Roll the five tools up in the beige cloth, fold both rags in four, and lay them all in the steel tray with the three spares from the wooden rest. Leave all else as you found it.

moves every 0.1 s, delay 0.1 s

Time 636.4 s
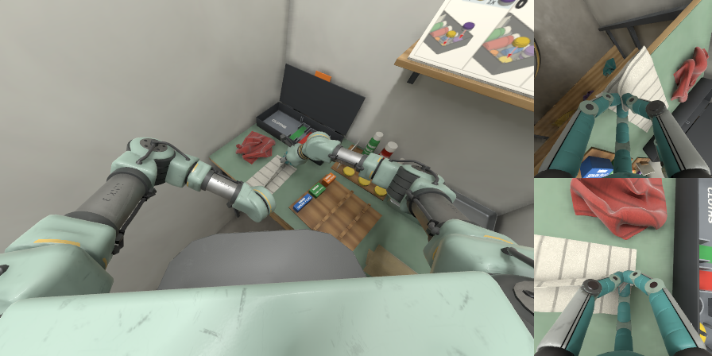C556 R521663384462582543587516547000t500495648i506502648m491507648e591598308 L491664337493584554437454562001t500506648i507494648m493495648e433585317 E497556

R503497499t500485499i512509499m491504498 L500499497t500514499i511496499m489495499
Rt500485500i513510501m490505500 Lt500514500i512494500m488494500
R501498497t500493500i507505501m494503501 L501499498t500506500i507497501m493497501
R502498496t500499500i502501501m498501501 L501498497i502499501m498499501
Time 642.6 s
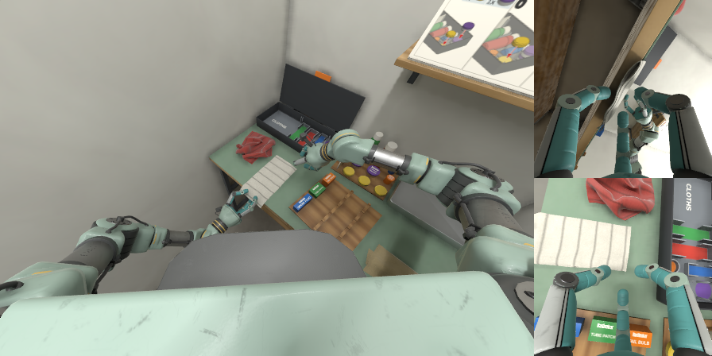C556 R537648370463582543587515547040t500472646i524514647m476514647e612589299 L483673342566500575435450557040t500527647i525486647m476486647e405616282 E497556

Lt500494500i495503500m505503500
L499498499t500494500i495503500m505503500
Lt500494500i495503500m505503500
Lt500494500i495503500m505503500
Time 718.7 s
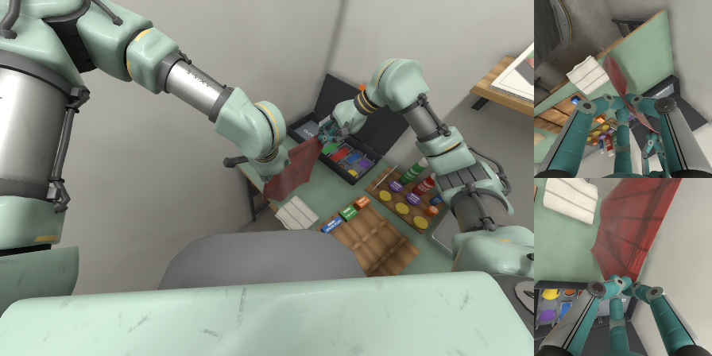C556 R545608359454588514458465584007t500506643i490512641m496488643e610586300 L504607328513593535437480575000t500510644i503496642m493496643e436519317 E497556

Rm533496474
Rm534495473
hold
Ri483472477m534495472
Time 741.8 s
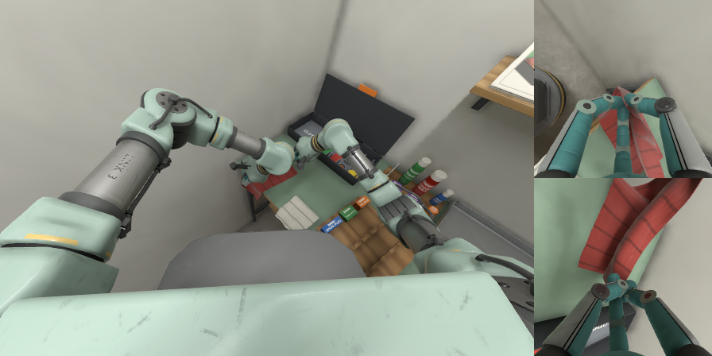C557 R523645374451582530454447571016t500513638i480506635m499486641e586612297 L478646351451582530452446570000t500510644i503496642m493496643e449558323 E497556

R499476509510485494500 L499476504
R500477507510484494500 L500476504
R501477506509484494500 L501477504
R501477506509484494500 L501477504
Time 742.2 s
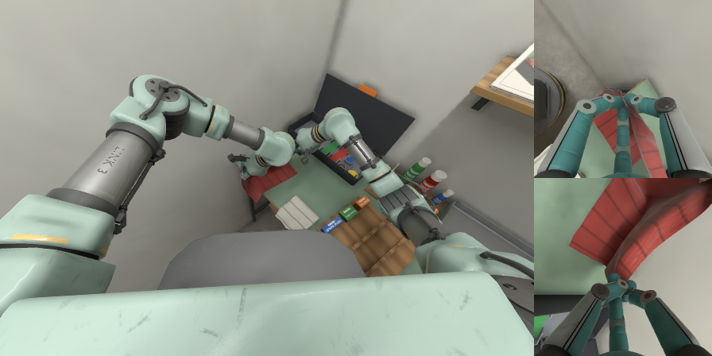C557 R522639377451582530441444558016t500513638i480506635m499486641e586608300 L478640352451582530452446570000t500510644i503496642m493496643e448554323 E497556

R502477505509485494500e498490511 L502477503
R502477505510485495500 L502477503
R502477504510484495500 L503477503
R502476504509484494500 L503477503
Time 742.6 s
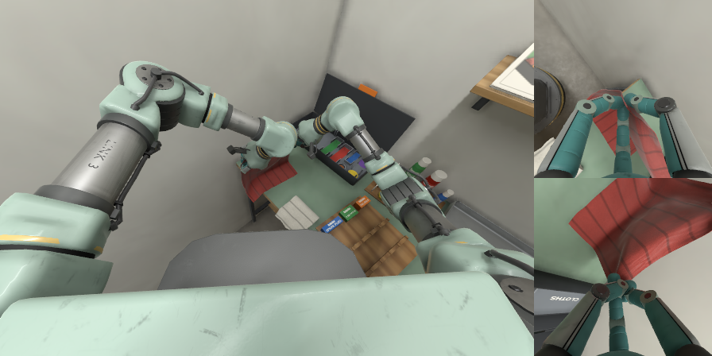C557 R523631379451582530427443538016t500513638i480506635m499486641e587604304 L479632354451582530452446570000t500510644i503496642m493496643e448547323 E497556

R503477503509484494500 L504477503
R503478503509485494500 L504478503
R503484502 L503484502
R501490501504494498500
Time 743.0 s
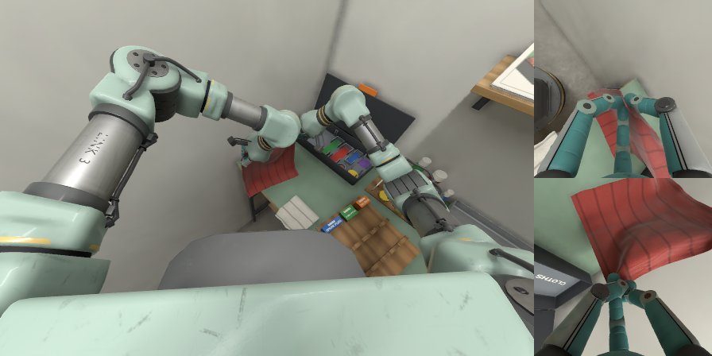C557 R524625380451582530419444520016t500514638i479506635m499486641e588600306 L480625355451582530452446570000t500510644i503496642m493496643e449543323 E497556

hold
L499498499
R499498498
hold
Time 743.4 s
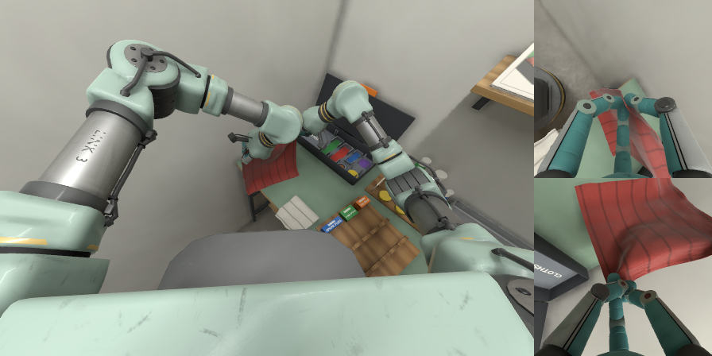C557 R525622381451582530418445514016t500514638i479506635m499486641e588599307 L481623356451582530452446570000t500510644i503496642m493496643e449541323 E497556

hold
hold
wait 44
R501491498500500499500 L501491494500500499500
R503484496500499498500 L503483490
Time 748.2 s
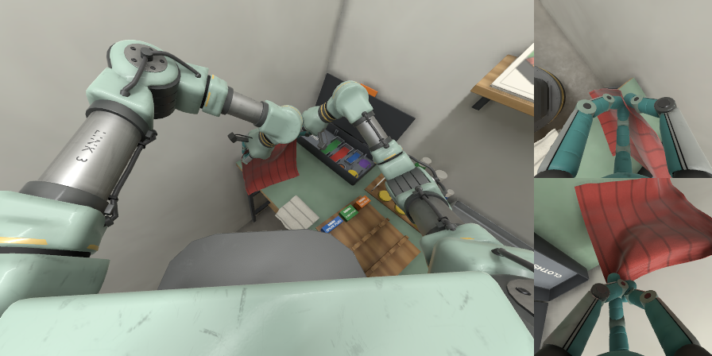C557 R525622381451582530418445514016t500514638i479506635m499486641e588599307 L481623356451582530452446570000t500510644i503496642m493496643e449541323 E497556

R505478495500498497500 L506477486499500498500
R506477493500497497500 L507477485
R507478492500497497500 L508479483498500498500
R508481491500497497500 L509480483
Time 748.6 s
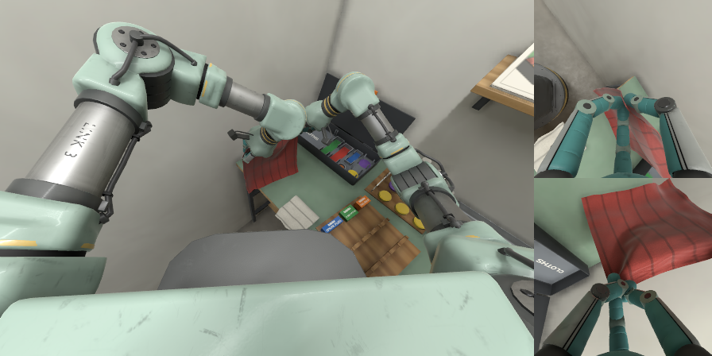C557 R527616379452583529416447512016t500514638i479506635m499486641e590595308 L483617352453583529452448570000t500510644i503496642m493496643e449536322 E497556

R508483490501497497500 L510483482499500498500
R508485488501497497500 L511484482499500498500
R509485487500498497500 L511486481499500498500
R509487485500498497500 L512486480498500498500
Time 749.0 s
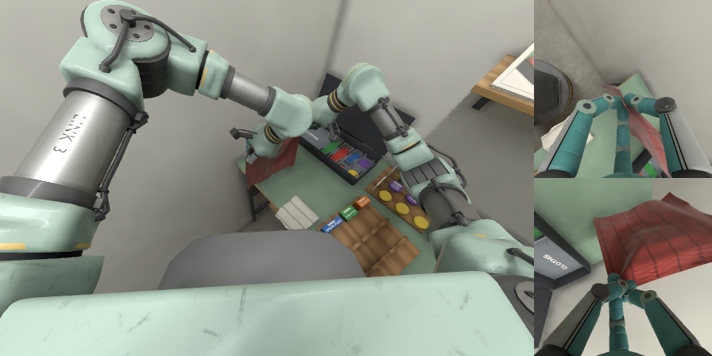C557 R530611376454584528414450509016t500514638i479506635m499486641e595591308 L487611346455585528450450571000t500510644i503496642m493496643e451529321 E497556

R511488484500497497500 L513488478
R511489483500497497500 L514489477499500498500
R513490482500497497500 L514491476499500498500
R512492482e512497493 L514492477499500498500
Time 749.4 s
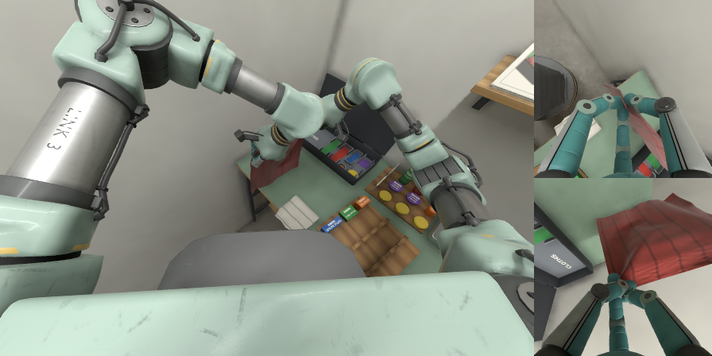C557 R534608372456586527412453507016t500514638i479506635m499486641e599588307 L491608340456586527450452572000t500510644i503496642m493496643e454526320 E497556

R509494486500498498500 L510494483
R504497492500499499500
hold
hold
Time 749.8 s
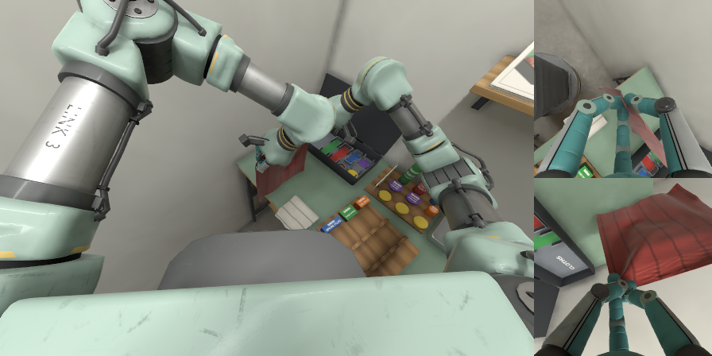C557 R536607368457587526411455505016t500514638i479506635m499486641e602587305 L495607335457586526449453572000t500510644i503496642m493496643e457523319 E497556

hold
L499499499
hold
hold
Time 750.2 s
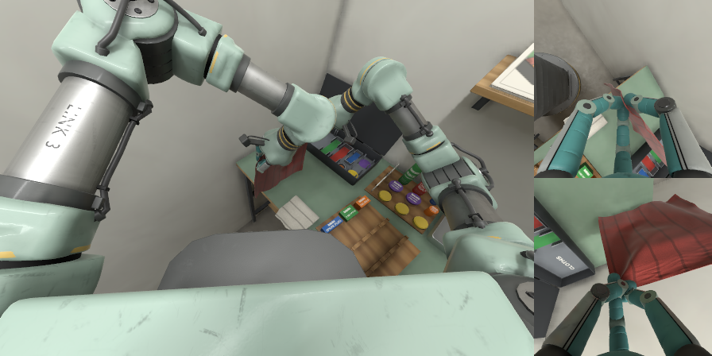C557 R537607368457587526411455505016t500514638i479506635m499486641e603587305 L495607335457587526449453572000t500510644i503496642m493496643e457523319 E497556

R499498498
hold
hold
hold
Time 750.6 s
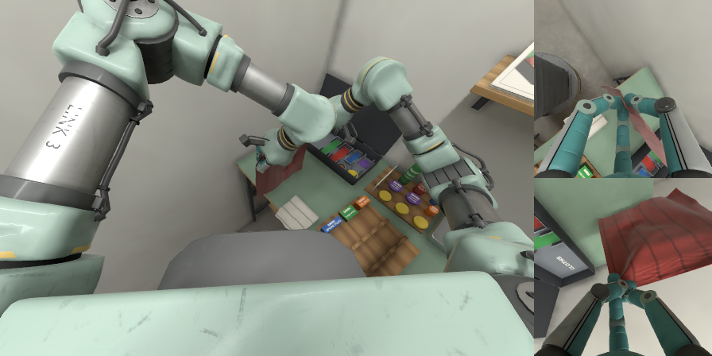C557 R536607368457587526411455505016t500514638i479506635m499486641e603587305 L495607335457587526449453572000t500510644i503496642m493496643e457523319 E497556

hold
hold
hold
hold
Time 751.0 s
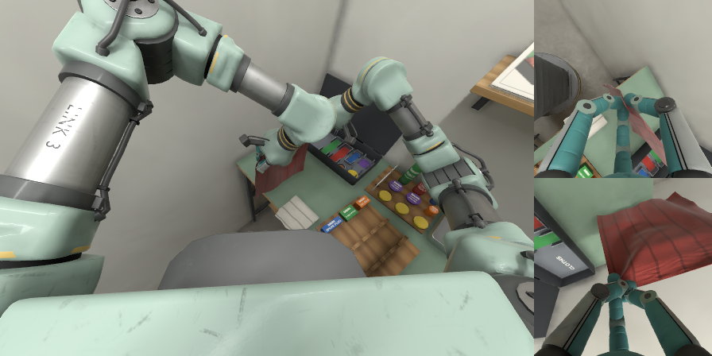C557 R536607368457587526411455505016t500514638i479506635m499486641e603587305 L495607335457587526449453572000t500510644i503496642m493496643e457523319 E497556

hold
hold
hold
hold
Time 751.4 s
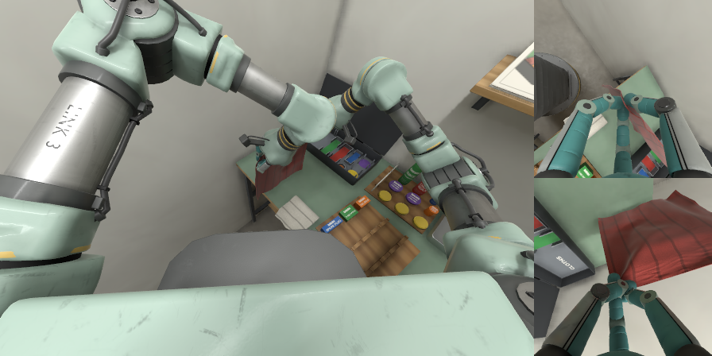C557 R536607368457587526411455505016t500514638i479506635m499486641e603587305 L495607335457587526449453572000t500510644i503496642m493496643e457523319 E497556

hold
hold
hold
hold
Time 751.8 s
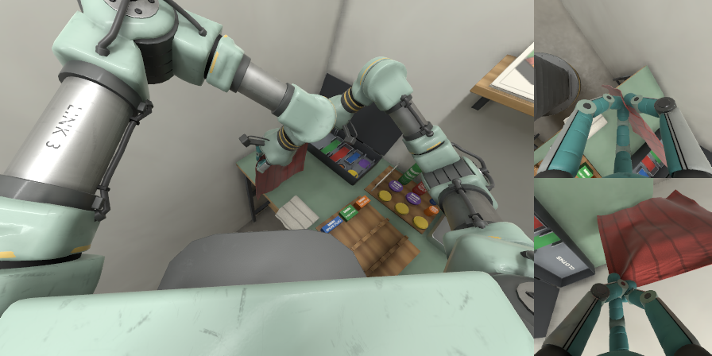C557 R536607368457587526411455505016t500514638i479506635m499486641e603587305 L495607335457587526449453572000t500510644i503496642m493496643e457523319 E497556

hold
hold
hold
hold
R499502500 L498502500
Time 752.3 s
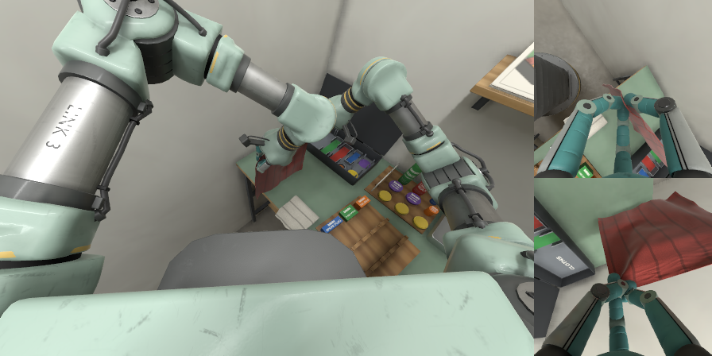C557 R536607368457587526411455505016t500514638i479506635m499486641e603587305 L495607335457587526449453572000t500510644i503496642m493496643e457523319 E497556

R498506502 L497506502
R497509503 L496510503
R495510505 L496511504
R495511505 L495511505
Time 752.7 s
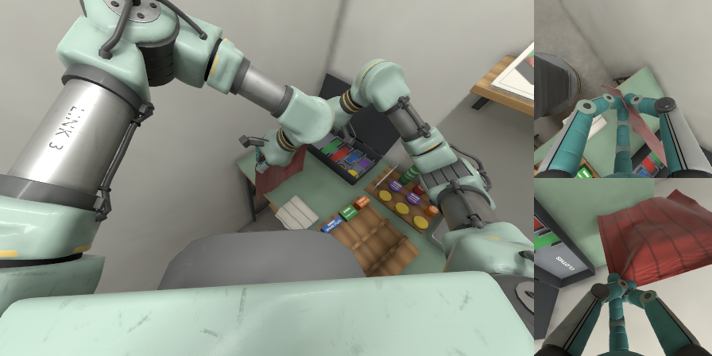C557 R536609369457587526411455505016t500514638i479506635m499486641e602588305 L494609336457587526449453572000t500510644i503496642m493496643e457525319 E497556

R495511506 L494511506
R494511506 L494511507
R493510508 L493511507
R493510509 L493511509
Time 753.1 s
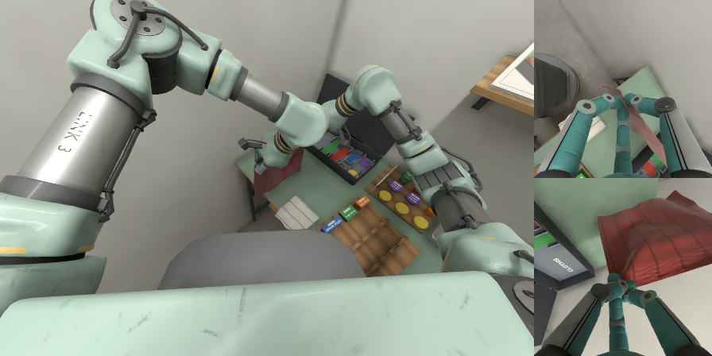C557 R535613371457587526411455505017t500514638i479506635m499486641e600591305 L493613338457587526449453572000t500510644i503496642m493496643e456528320 E497556

R492511510 L492511510
R491511511 L491511511e489520505
R491511511 L490511512e489518504
R490511512 L490511512e489519504
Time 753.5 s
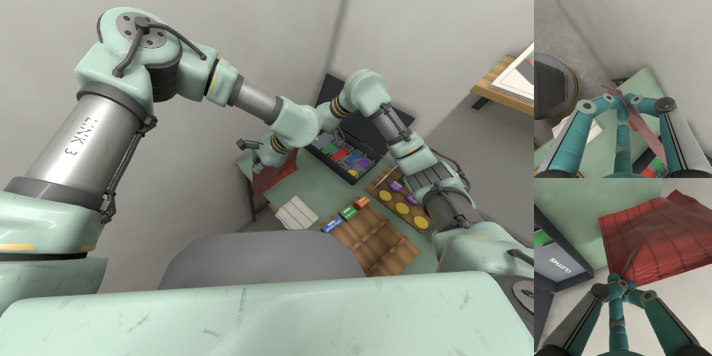C557 R533617375457587526411455505017t500514638i479506635m499486641e596593306 L491617341457587526449453572000t500510644i503496642m493496643e454533321 E497556

R490511512 L490512512e490517503
R489511512 L490512511
R490512512 L489513512
R489513512 L489514512
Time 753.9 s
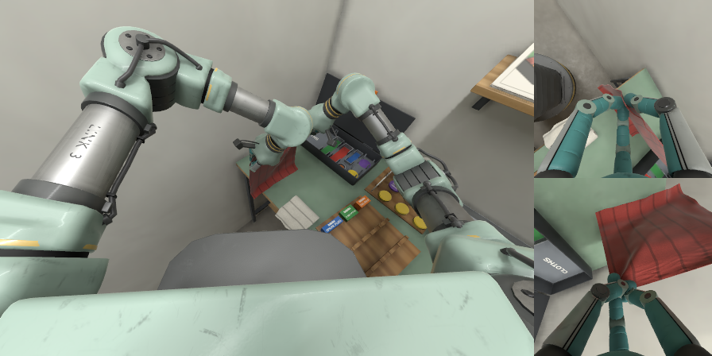C557 R529621379457587526411455505017t500514638i479506635m499486641e590595309 L488621346457587526449453572000t500510644i503496642m493496643e450539323 E497556

R489514512 L488514513
R488514512 L488514513
R488514513 L488515513
R488514513 L488514513
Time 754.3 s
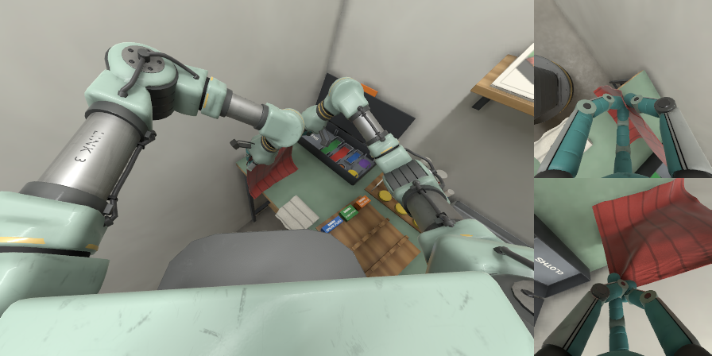C557 R526626384457587526411455505017t500514638i479506635m499486641e584597310 L484626351457587526449453572000t500510644i503496642m493496643e447544323 E497556

R489514513 L488514512
R489514512 L489514512
R489513511 L489514511
R489512511 L489513512
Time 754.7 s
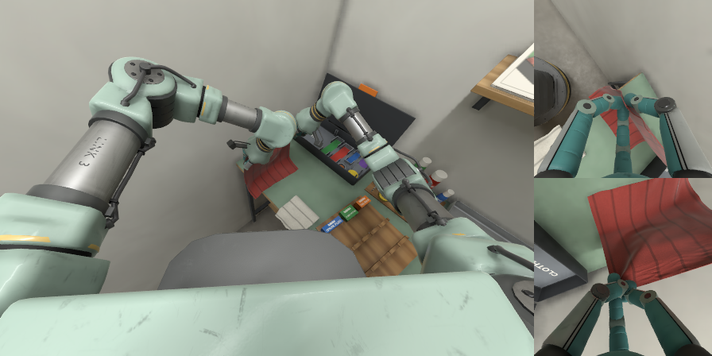C557 R522632388457587526411455505017t500514638i479506635m499486640e578597312 L481632355457587526449453572000t500510644i503496642m493496643e445549323 E497556

R489512511 L489513511
R489512511 L489513511
R490512511 L489513511
R490512511 L490512511
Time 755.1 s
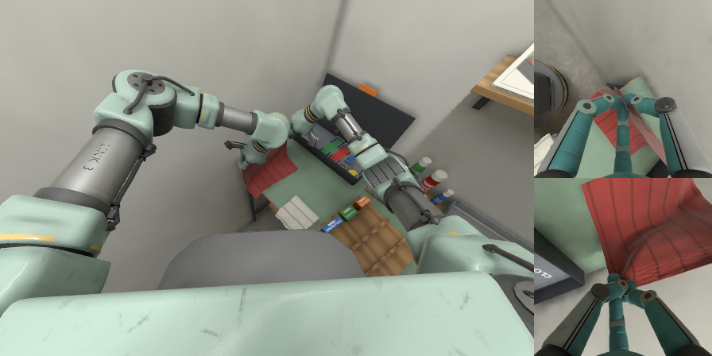C557 R519636392457587526411455505017t500514638i479506635m499486640e574597313 L478636359457587526449453572000t500510644i503496642m493496643e443553323 E497556

R491511510 L490511510
R493507506 L493507507
R496503502
R498500500 L498500500
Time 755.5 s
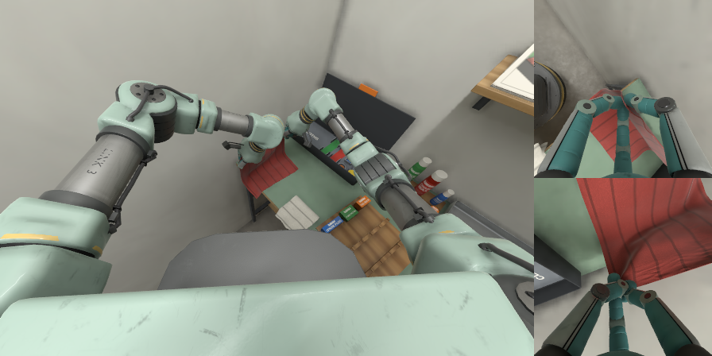C557 R517640396457587526411455505017t500514638i479506635m499486640e569596315 L475640363457587526449453572000t500510644i503496642m493496643e442557323 E497556

hold
hold
hold
hold
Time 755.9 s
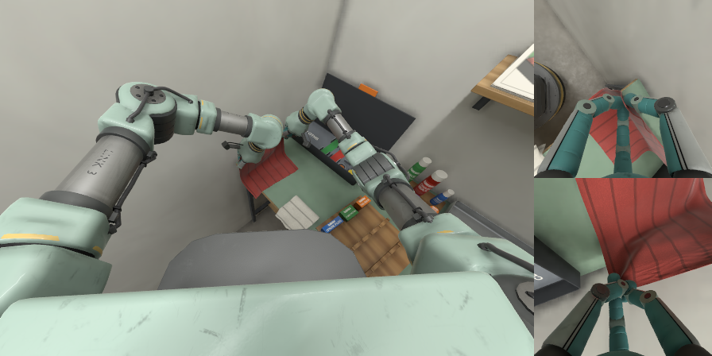C557 R516640396457587526411455505017t500514638i479506635m499486640e568596315 L474640363457587526449453572000t500510644i503496642m493496643e441557323 E497556

hold
R500497498
hold
hold
hold
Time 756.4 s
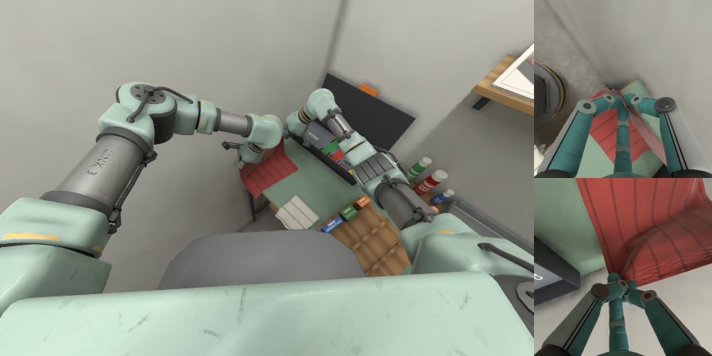C557 R516640396457587526411455505017t500514638i479506635m499486640e568596315 L474640363457587526449453572000t500510644i503496642m493496643e441557323 E497556

R494502502 L493504504
R489505505501500501500 L487510509
R485508507 L483514511501500501500
R486508505 L483514510
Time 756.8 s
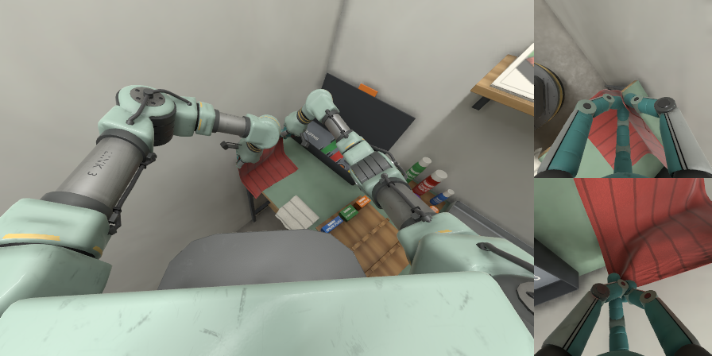C557 R514642398457586526411454505017t500514638i479506635m499486640e565596316 L471643366457586526449453572000t500510644i503496642m493496643e440560323 E497556

R488506503 L486512507
R491505501501500501500 L489511504501500501500
R493504499 L492508501
R496503497501500501500 L495505499501500501500
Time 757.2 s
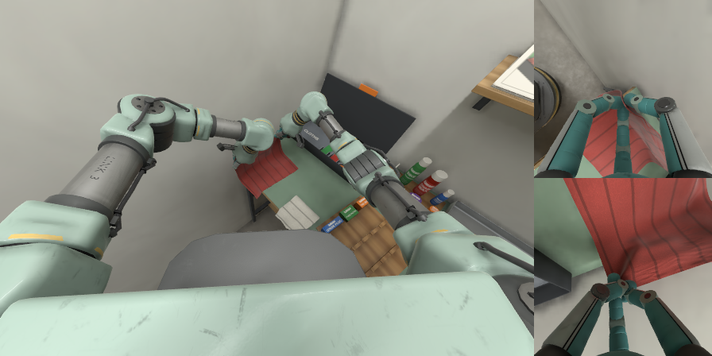C557 R513644398456586527412453505017t500514638i479506635m499486640e564596315 L470647366457586527450452572000t500510644i503496642m493496643e441562321 E497556

R499502494501500501500 L498503496501500501500
R502500491501500501500 L501502492
R506500486 L506501488501500501500
R510499482501500501500 L509500484
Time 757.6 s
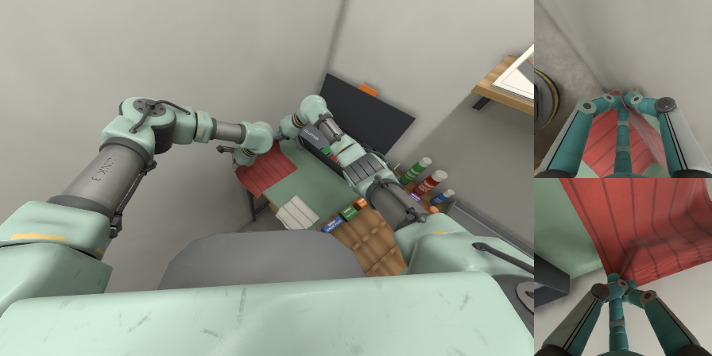C557 R513645396455585528412452505017t500514638i479506635m499486640e566598313 L470649365456585528451451571000t500510644i503496642m493496643e441564321 E497556

R512499480 L511499482
R513499480501500501500 L512499481500500501500
R511501481 L511501481500500501500
R511503481500500501500 L510503483501500501500
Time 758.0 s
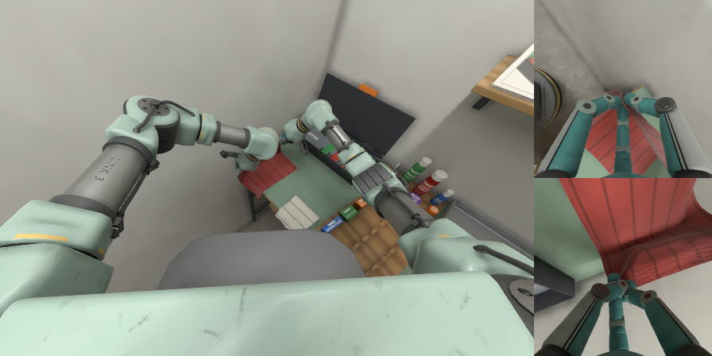C557 R517646391455584529413452505017t500514638i479506635m499486640e571602309 L473649360455585529451450571000t500510644i503496642m493496643e442563321 E497556

R510505482500500502500e511512486 L509505484501500501500
R510507482 L509507484
R510508483501500501500 L509509485500500501500
R510509484501500501500 L508510486501500501500
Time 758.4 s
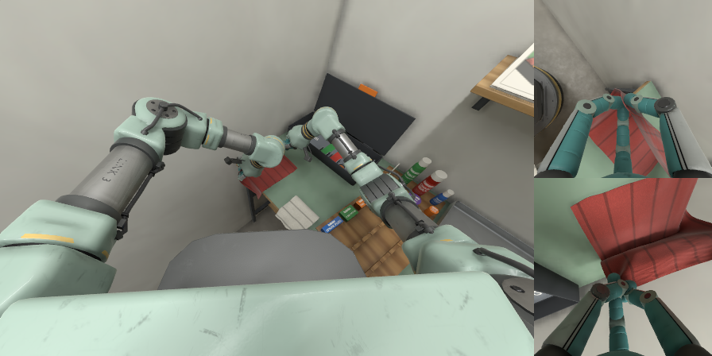C557 R520648385453584529414450505017t500514638i479506635m499486640e576607304 L476651355454584529452449571000t500510644i503496642m493496643e445564321 E497556

R508510486 L507510487
R508510487 L506509488501500501500
R507511488501500501500 L506509489
R506512488 L505510490501500501500
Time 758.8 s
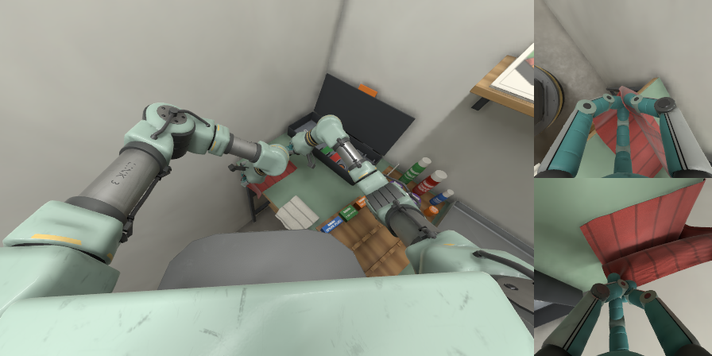C557 R521652382452583529414449504017t500514638i479506635m499486640e579610302 L477655353453583530452448570000t500510644i503496642m493496643e447567322 E497556

R506513489 L505510491
R505512490501500501500 L504510492501500501500
R504508493
hold
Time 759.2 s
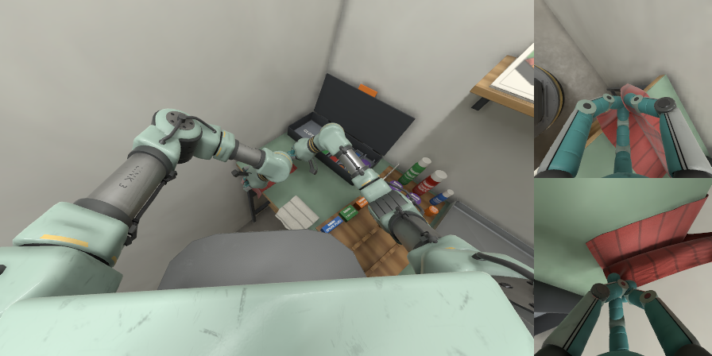C557 R525656378452582531415448504017t500514638i479506635m499486640e583613296 L481659349452582531453446570000t500510644i503496642m493496643e451570320 E497556

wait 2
L499499499
hold
R500500498 L501501497501500501500
R503503495502500502500 L503503494502500502500
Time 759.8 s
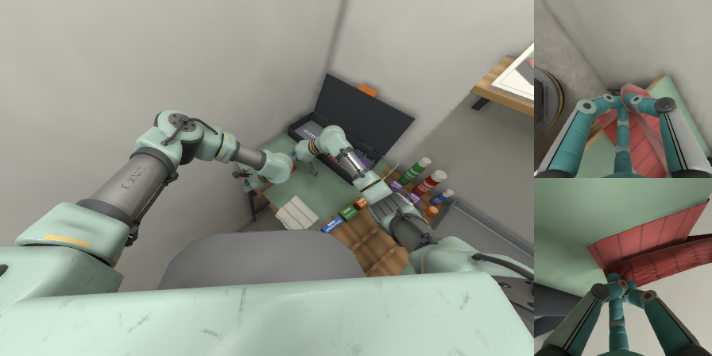C557 R526657377451582531415448504017t500514638i479506635m499486640e583614295 L481659349452582531453446570000t500510644i503496642m493496643e452571320 E497556

R505506493503500503500 L505506492503500504500
R506507492504500504500 L506507492504500504500
R505507492504500504500 L505508492504500505500
R504508493504500504500 L504508493504501504500e512516494
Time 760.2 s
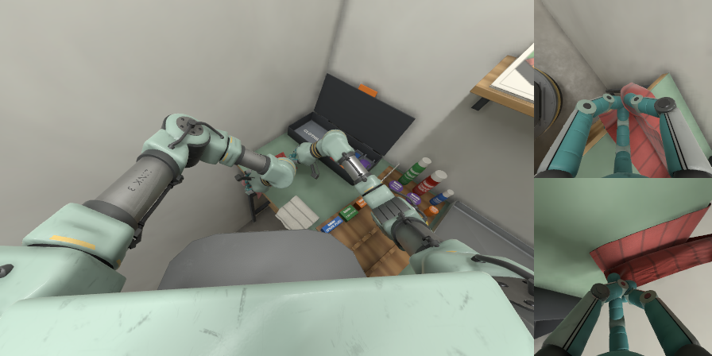C557 R527659376449580533416445502017t500514638i479506635m499486640e585616292 L482661347449580533455443569000t500510644i503496642m493496643e456573319 E497556

R503508494504500504500 L502508494504501504500e511518494
R502508495504501504500 L502507495504501504500e508519493
R501506496 L501506496504500504500e507518493
R500504496 Le505512495
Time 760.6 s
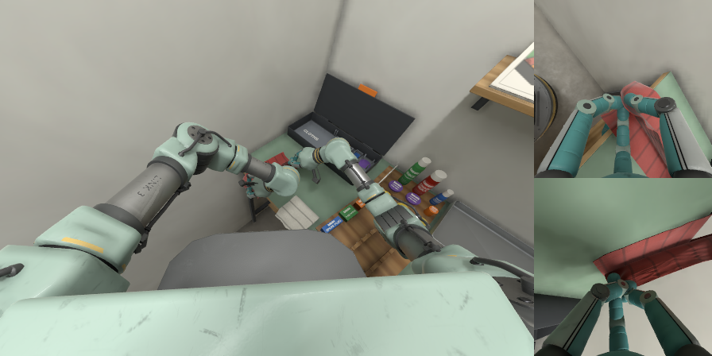C557 R526662376445576536419442499017t500514638i479506634m499486640e585619289 L481664347445575536458438566000t500510644i503496642m493496643e458577318 E497556

hold
hold
R499498499 L499499499
hold
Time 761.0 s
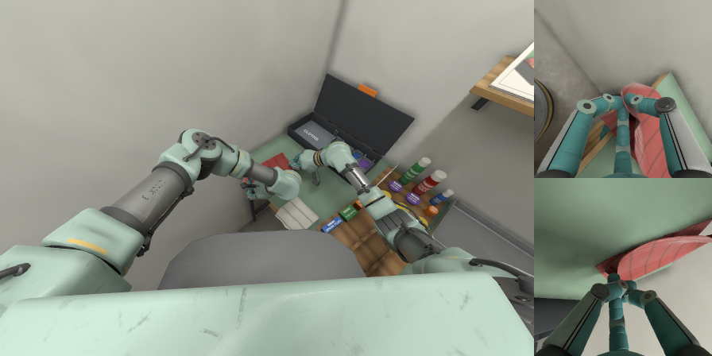C557 R526664375445574537420441499017t500514638i479506634m499486640e585620288 L482665347443573538459435564000t500510644i503496642m493496643e459580317 E497556

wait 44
Ri494481487m528497478
Rt500503496i500485493m522500484 Lt500483490i483512486m520511485
Rt500484505i517495505m503510498 Lt500496497i498503497m505503496
Rt500470507i535505511m484521505 Lt500508502i512495504m492495503
Rt500467509i534508511m483523505 Lt500511502i515493504m489493503
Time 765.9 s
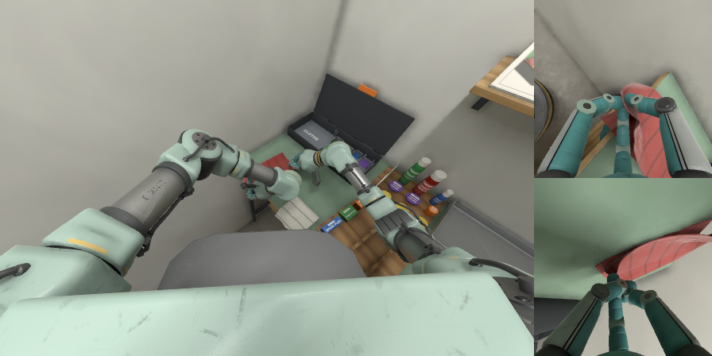C557 R526664375445575537420441499016t500512637i481506634m496485641e585620288 L482665347443573538459435564001t500511644i504496642m492496643e459580317 E497556

Rt500471508i533509512m485524506 Lt500512503i517492505m488492504
Rt500484503i522504506 Lt500506501i508496502m493496502
Rt500492502m496507501 Lt500501500
hold
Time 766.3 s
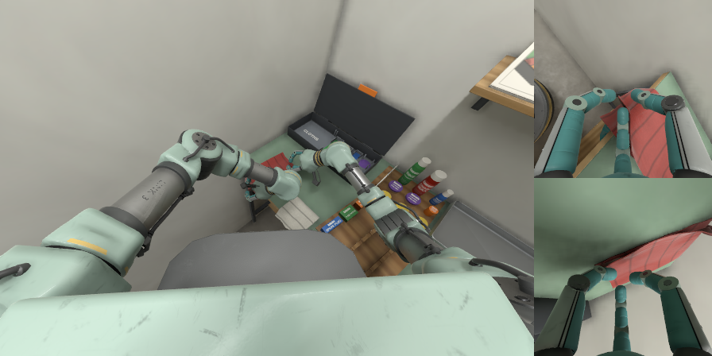C557 R526664375445575537420441499024t500480647i514513645m480508647e585620288 L482665347443573538459435564028t500522647i519489646m482489647e459580317 E497556

Rt500499500 Lt500499500i499500500
Rt500500499
R501498497 L501498496
R504497496 L503498494e500505498
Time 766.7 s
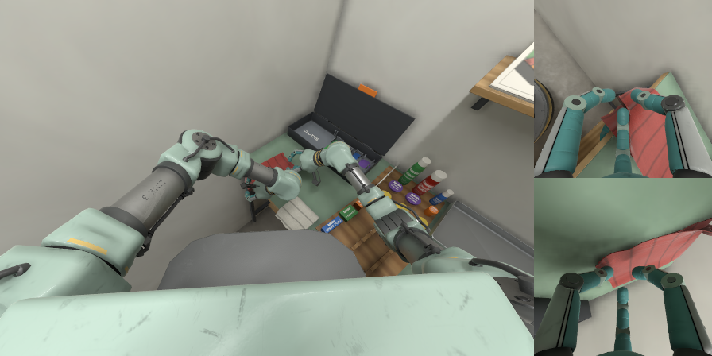C557 R526664375445575537420441499031t500476647i520512646m479512647e585620288 L482665347443573538459435564027t500521646i519489646m481489647e459580317 E497556

R507496494 L505497491e500507498
R509494493 L506496489e499509497
R511492491 L508493487
R512488490 L509490486
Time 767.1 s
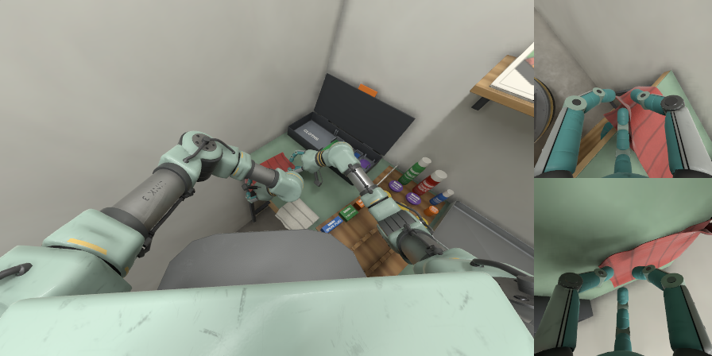C556 R530663373445574538420441500031t500476646i520512646m479512647e588620285 L485665344444573538460435565027t500521647i518489646m481489647e461581316 E497556

R513485489 L511487485
R513482489 L511485485
R512481490 L509483487499500499500
R510481491 L506481489498500498500
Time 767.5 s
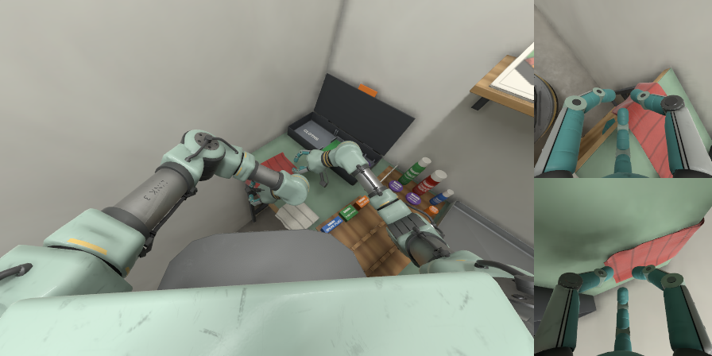C556 R535659370445574538420441500031t500476646i520512646m479512647e594618282 L489661339444573538460435565027t500521647i518489646m481489647e463579316 E497556

R508480492 L503480491498500496500
R507479493 L501480492497500496500
R505478494 L500479493497500496500
R505478495 L499478494497500496500
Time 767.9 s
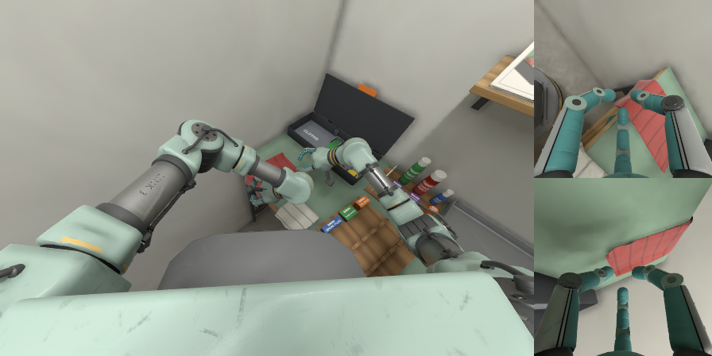C557 R536652369445575537420441499031t500476646i520512646m479512647e598615283 L488655337447576536457439566027t500521647i518489646m481489647e460573319 E497556

R502482496 L499482496
L499489497
hold
hold
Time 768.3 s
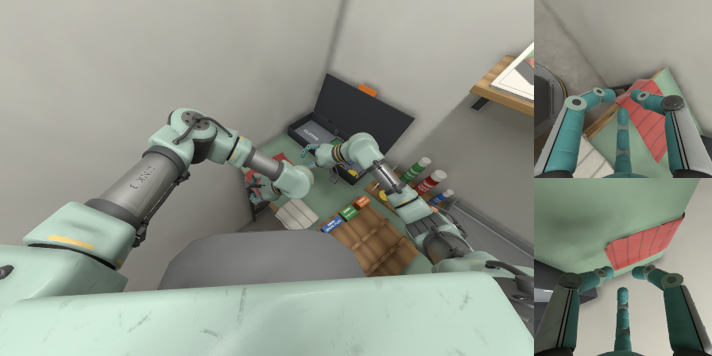C557 R537647368445575537420441499031t500476646i520512646m479512647e601614283 L489650336449579535455441567027t500521647i518489646m481489647e458569321 E497556

hold
hold
hold
hold
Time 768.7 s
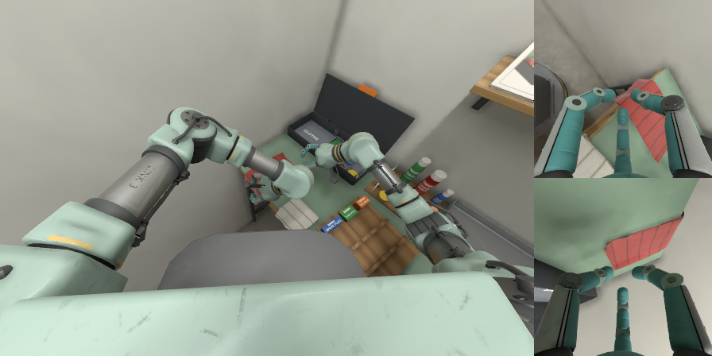C557 R537647368445575537420441499031t500476646i520512646m479512647e601613283 L489650336449579534455441567027t500521647i518489646m481489647e458569321 E497556

hold
B498492496
B496480490
R503498498 L503498498500500500500 B494469485
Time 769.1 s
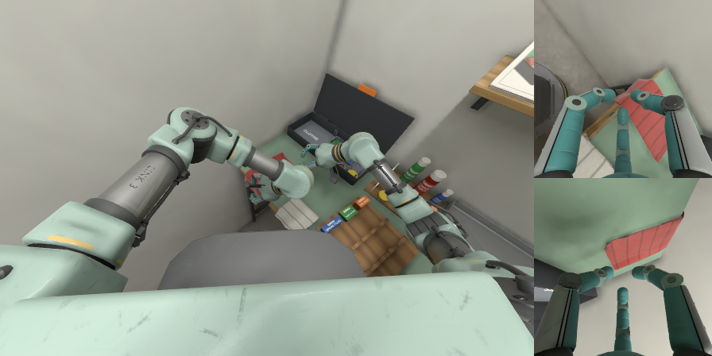C557 R539647367445575537419441500031t500476646i520512646m479512647e605613281 L490650336450579535455442568027t500521647i518489646m481489647e463569320 E497556

B493466483
B494471486
B497485493
hold
